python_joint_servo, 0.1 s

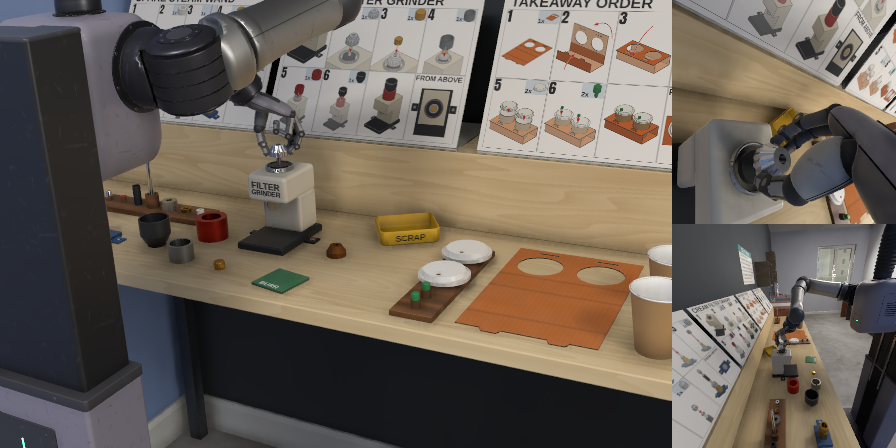R joints 105 18 65 106 71 92 -46, 475 -19 174, 0 0 -100, 70 -72 0, 29, tips 13 18 104, 20 59 105, 4 59 105, -8 36 47. Torso joints 828. Base. Camera -827 -889 603, 81 47 -35, 49 -87 -5
arm.servo_j([1.833, 0.322, 1.137, 1.858, 1.238, 1.612, -0.799])
arm.gripper.move(0.029)
arm.move_thumb(0.013, 0.018, 0.104)
arm.move_index(0.020, 0.059, 0.105)
arm.move_middle(0.004, 0.059, 0.105)
arm.move_ring(-0.008, 0.036, 0.047)
torso.move(0.828)
base.move(0.000, 0.000, 0.000)

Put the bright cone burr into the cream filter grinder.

arm.servo_j([1.799, 0.308, 1.110, 1.847, 1.205, 1.589, -0.775])
arm.gripper.move(0.014)
arm.move_thumb(0.014, 0.034, 0.101)
arm.move_index(0.019, 0.051, 0.104)
arm.move_middle(0.005, 0.052, 0.103)
arm.move_ring(-0.008, 0.035, 0.047)
